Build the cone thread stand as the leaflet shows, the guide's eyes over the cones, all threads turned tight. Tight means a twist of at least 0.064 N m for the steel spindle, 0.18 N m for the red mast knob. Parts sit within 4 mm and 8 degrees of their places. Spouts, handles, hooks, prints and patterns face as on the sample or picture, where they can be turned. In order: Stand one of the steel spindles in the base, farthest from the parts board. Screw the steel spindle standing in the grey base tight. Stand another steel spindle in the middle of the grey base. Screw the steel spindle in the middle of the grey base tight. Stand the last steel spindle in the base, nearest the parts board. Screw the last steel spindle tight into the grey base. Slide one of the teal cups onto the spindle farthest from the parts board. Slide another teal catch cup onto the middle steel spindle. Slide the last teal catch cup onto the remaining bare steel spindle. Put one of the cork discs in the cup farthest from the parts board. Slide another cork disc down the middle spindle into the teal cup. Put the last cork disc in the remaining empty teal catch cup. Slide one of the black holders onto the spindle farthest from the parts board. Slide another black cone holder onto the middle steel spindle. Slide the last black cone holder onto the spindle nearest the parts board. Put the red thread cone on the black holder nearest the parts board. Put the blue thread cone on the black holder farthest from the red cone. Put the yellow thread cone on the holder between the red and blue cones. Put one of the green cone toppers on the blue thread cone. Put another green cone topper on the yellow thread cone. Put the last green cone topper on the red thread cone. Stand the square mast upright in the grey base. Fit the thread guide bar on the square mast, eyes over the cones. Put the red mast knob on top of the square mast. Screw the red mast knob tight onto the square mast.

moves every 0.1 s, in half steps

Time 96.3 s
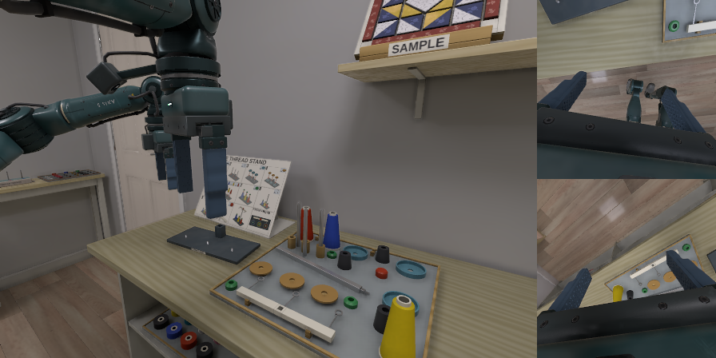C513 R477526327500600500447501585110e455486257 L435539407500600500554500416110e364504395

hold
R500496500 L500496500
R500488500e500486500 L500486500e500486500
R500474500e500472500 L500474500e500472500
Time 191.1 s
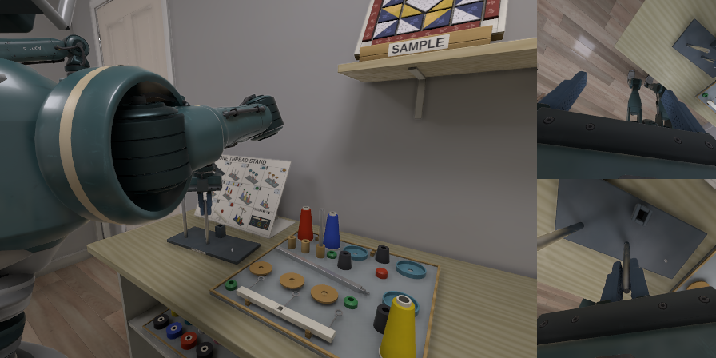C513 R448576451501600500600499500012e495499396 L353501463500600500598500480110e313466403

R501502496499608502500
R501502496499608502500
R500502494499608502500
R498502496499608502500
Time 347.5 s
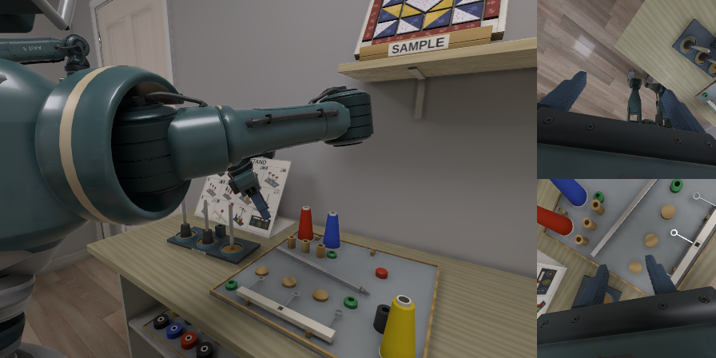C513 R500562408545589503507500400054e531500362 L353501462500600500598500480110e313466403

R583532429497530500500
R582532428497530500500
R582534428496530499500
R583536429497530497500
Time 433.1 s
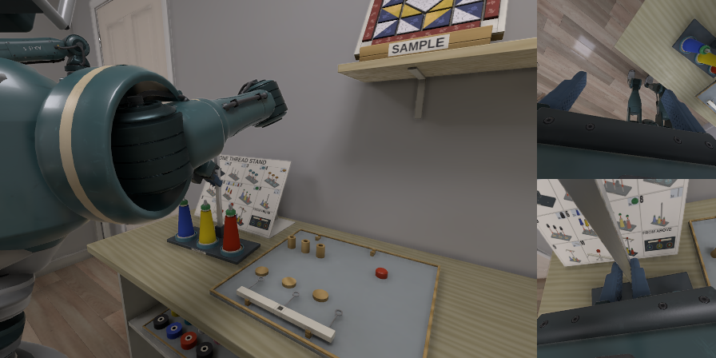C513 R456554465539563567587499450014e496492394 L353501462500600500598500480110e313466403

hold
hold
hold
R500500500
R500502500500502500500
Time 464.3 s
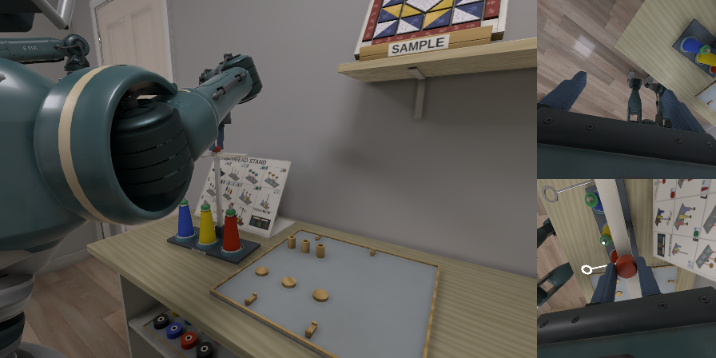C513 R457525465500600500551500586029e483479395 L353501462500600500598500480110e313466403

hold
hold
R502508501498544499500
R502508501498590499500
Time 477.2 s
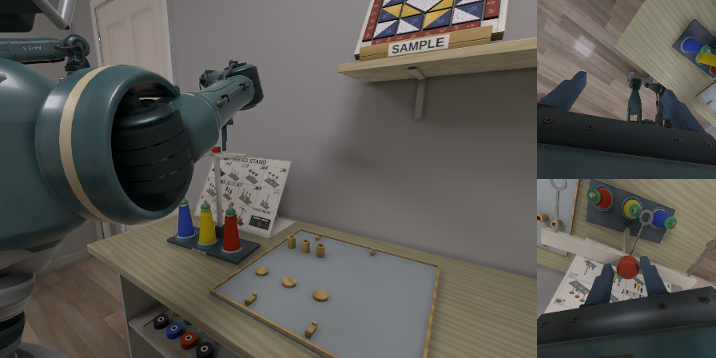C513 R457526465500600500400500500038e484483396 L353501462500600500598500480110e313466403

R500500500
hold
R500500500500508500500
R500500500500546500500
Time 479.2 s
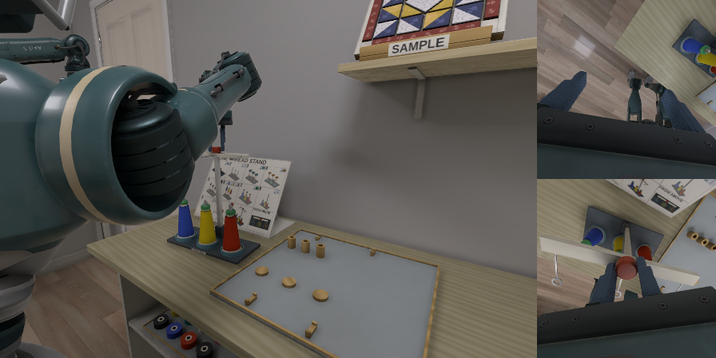C513 R457526465501600500600499494030e483478395 L353501462500600500598500480110e313466403

R500500500499612502500
R500500500499610502500e491488498
R500500500499610502500
R498500499500610500500
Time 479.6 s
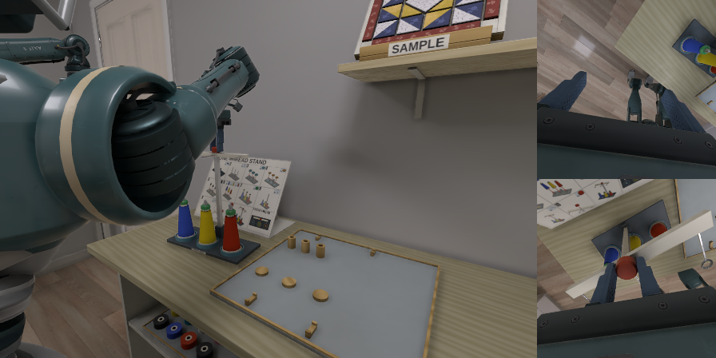C513 R457526465501600500563500423030e481476394 L353501462500600500598500480110e313466403

R500502500500610500500
R500502500499610502500
R500502500499610502500
R500502500498610499500
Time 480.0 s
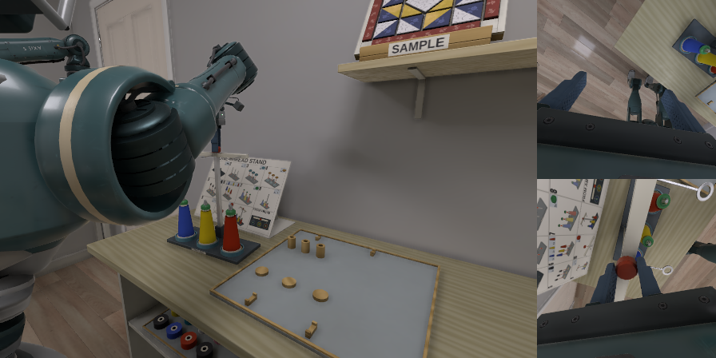C513 R457526465500600500487500401030e480474394 L353501462500600500598500480110e313466403

R500502500498612499500
R500502500500612500500
R500502500499602502510e490486496
R500502500499564502500
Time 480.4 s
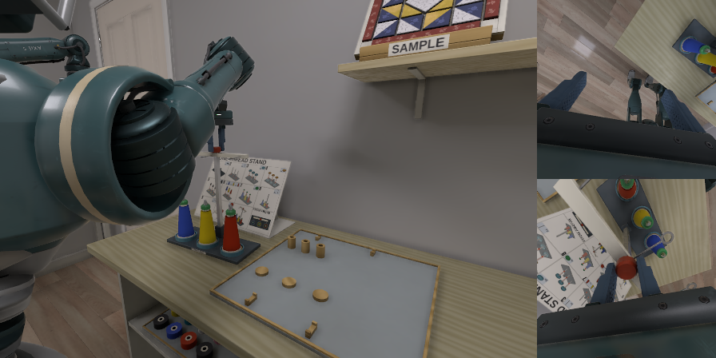C513 R457526465500600500419500441032e478472393 L353501462500600500598500480110e313466403

R500500500500524500500
R500500500
hold
hold
hold
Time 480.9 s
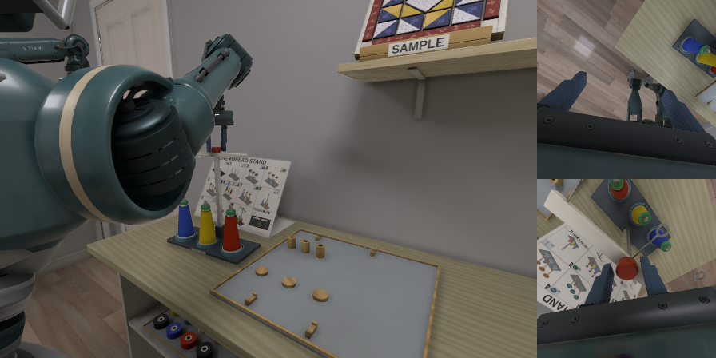C513 R457526465500600500414500450040e478471393 L353501462500600500598500480110e313466403

R500500500500454500500
R500500500500408500500
R500500500500392500500
R500498500500390500500
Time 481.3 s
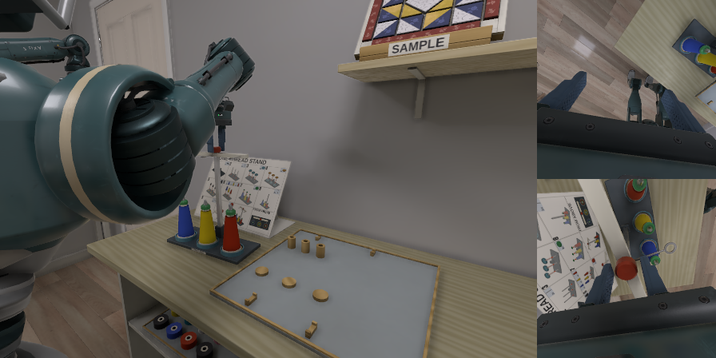C513 R457526465500600500451500413040e479473393 L353501462500600500598500480110e313466403

R500498500500390500500
R500500500502390501500
R500500500503390500500
R500500500501390498500
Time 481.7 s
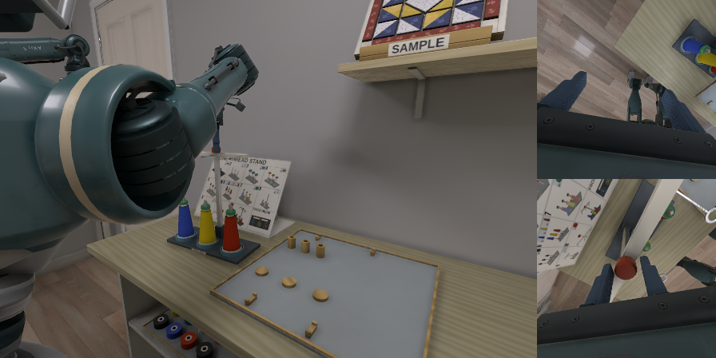C513 R457526465500600500531500405040e481475394 L353501462500600500598500480110e313466403

R500500500500390500500
R500500500500390500500
R502500501500390500500
R500500500500390500500e500504500
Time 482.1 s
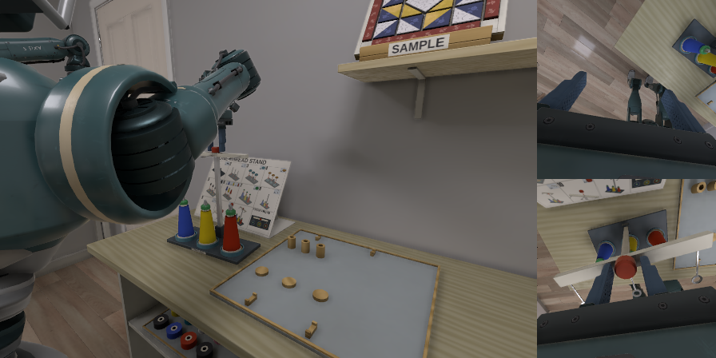C513 R457526465501600499590499457040e482478395 L353501462500600500598500480110e313466403

R500500500502390501500
R500498500502388501500
R500500500501390498500
R500500500501390498500
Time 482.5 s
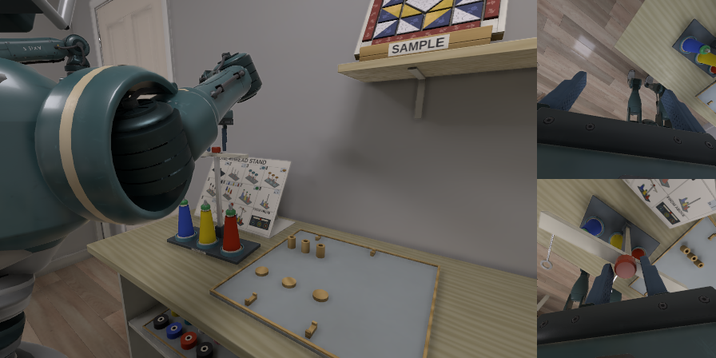C513 R457526465501600500593499537040e483479395 L353501462500600500598500480110e313466403

R500500500500390500500
R500500500500390500500
R500500500500390500500
R500500500500390500500
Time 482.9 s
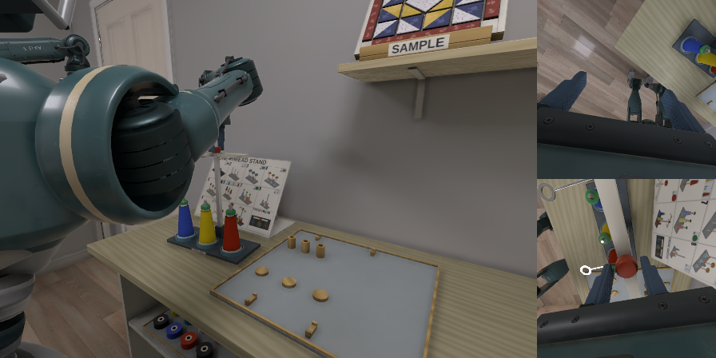C513 R457526465501600500536500593040e484481396 L353501462500600500598500480110e313466403

R502500501500390500500
R502500501500390500500e501502498
R500500500500390500500
R498498499502388501500
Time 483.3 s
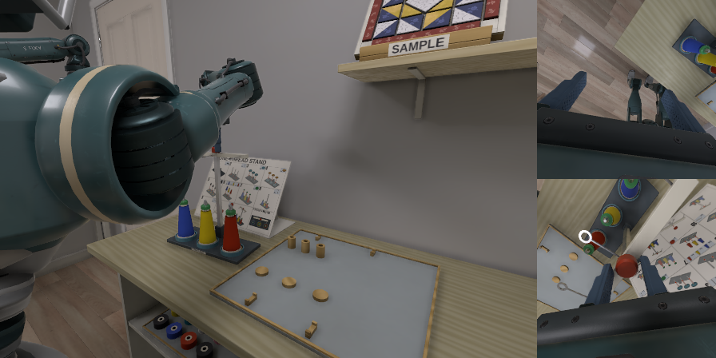C513 R457526465501600500457501590040e484482396 L353501462500600500598500480110e313466403

R500500500500390500500
R502500501500390500500
R498500499500390500500
R500500500500398500500
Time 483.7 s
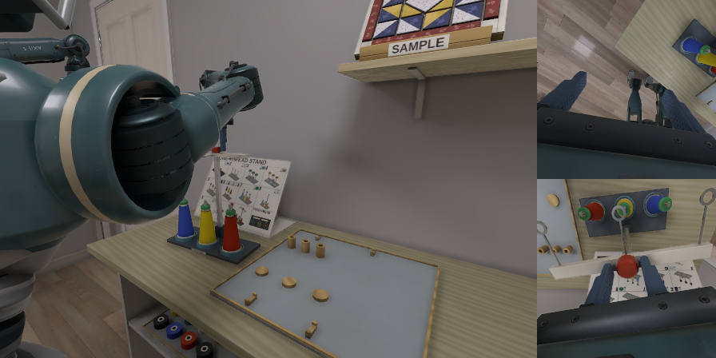C513 R457526465500600500404500529040e485483397 L353501462500600500598500480110e313466403

R500500500500434500500
hold
hold
R500500500500500500460
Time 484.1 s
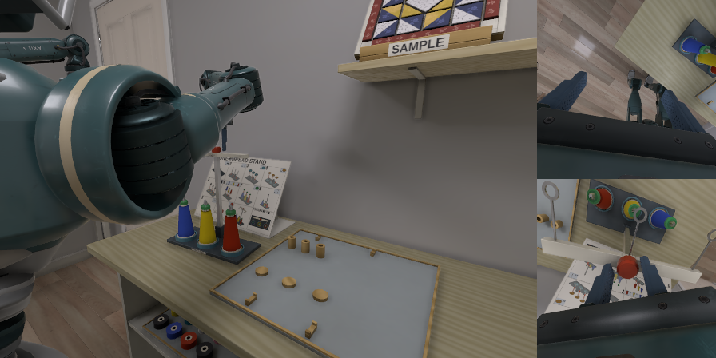C513 R457526465500600499400500501040e484484397 L353501462500600500598500480110e313466403

hold
hold
hold
R500500500500508500500
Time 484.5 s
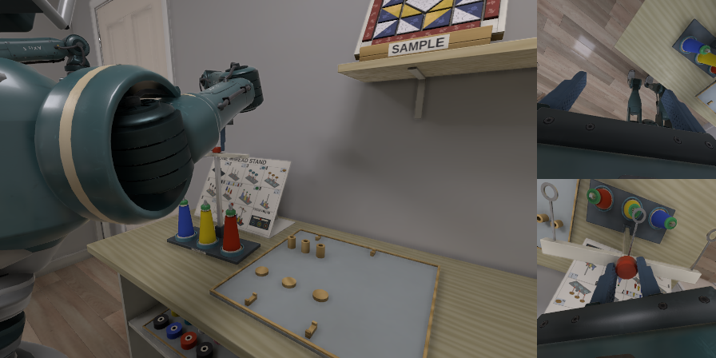C513 R457526465500600499400500500030e484484397 L353501462500600500598500480110e313466403

R500500500500546500500
R500500500500586500500
R500500500500606500500e498488496
R500500500500610500500
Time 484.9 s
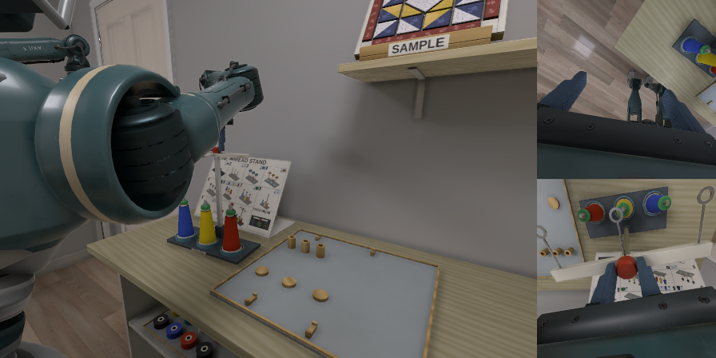C513 R457526465500600500414501551030e484483396 L353501462500600500598500480110e313466403

R500500500500612500500
R500500500500610500500
R500500500500610500500
R500500500500610500500
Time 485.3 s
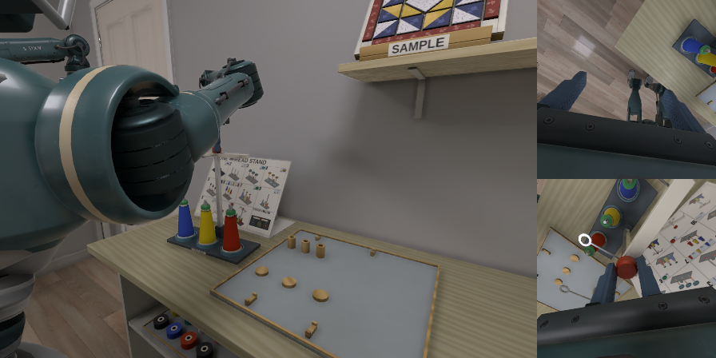C513 R457526465500600500479500598030e484481396 L353501462500600500598500480110e313466403

R500500500500610500500
R500500500500610500500
R500500500500612500500
R500500500498612499500e493490496
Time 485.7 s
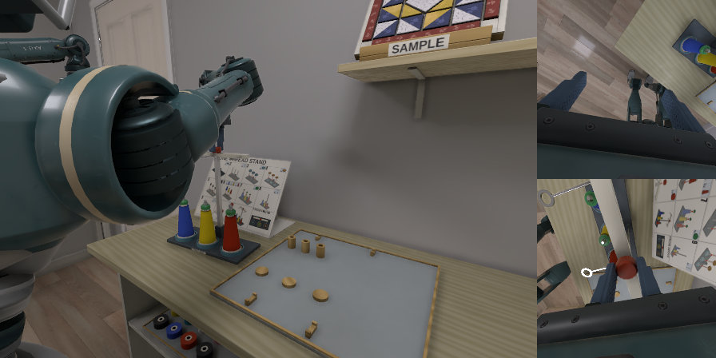C513 R457526465500600500557500582030e484480396 L353501462500600500598500480110e313466403

R500500500497610500500
R501500498499610502500
R501500498500610500500
R500500500500610500500
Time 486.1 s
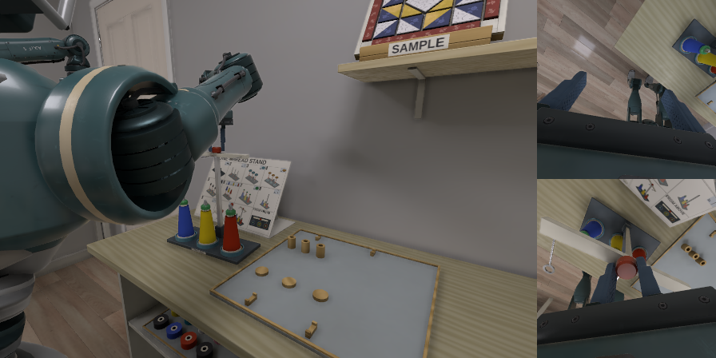C513 R457526465500600500599500514030e483478395 L353501462500600500598500480110e313466403

R500500500497610500500
R500500500497610500500e490488496
R498502499500610500500
R498502499500612500500
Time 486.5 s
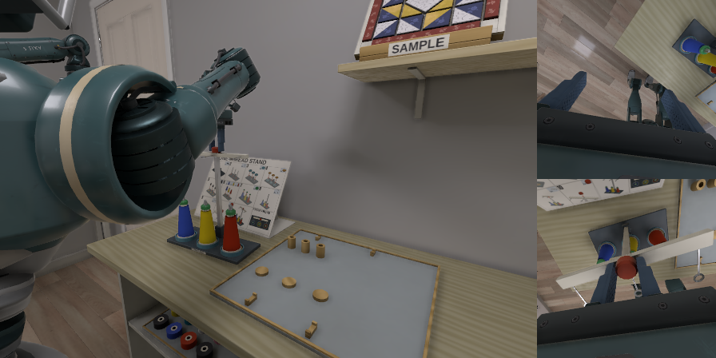C513 R457526465500600500578500437030e482476394 L353501462500600500598500480110e313466403

R500502500500612500500
R500502500497610500500
R500502500497610500500
R500502500498610499500
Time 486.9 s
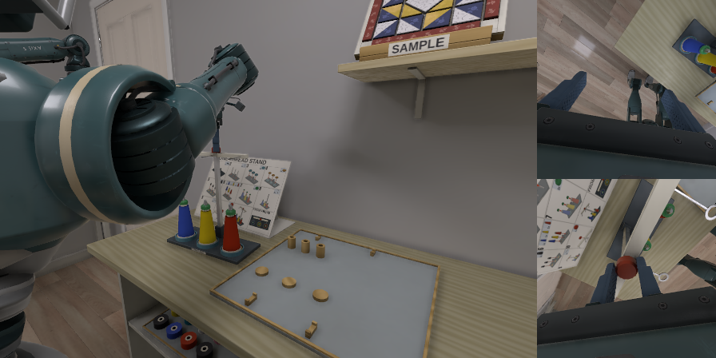C513 R457526465500600500507500400030e481475394 L353501462500600500598500480110e313466403

R500502500498610499500
R500502500498610499500
R500502500499610502500e488486495
R500502500499604502510
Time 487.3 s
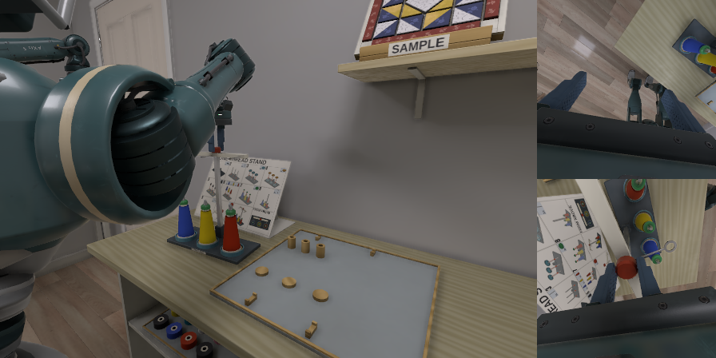C513 R457526465500600500432500427030e479472393 L353501462500600500598500480110e313466403

R498502499500566500500
R500500500500524500500
hold
hold
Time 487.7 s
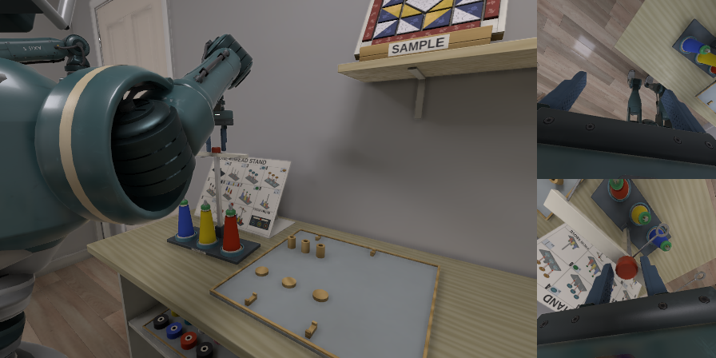C513 R457526465500600500413500450040e478471393 L353501462500600500598500480110e313466403

hold
R500500500500454500500
R500500500500408500500
R500500500500392500500
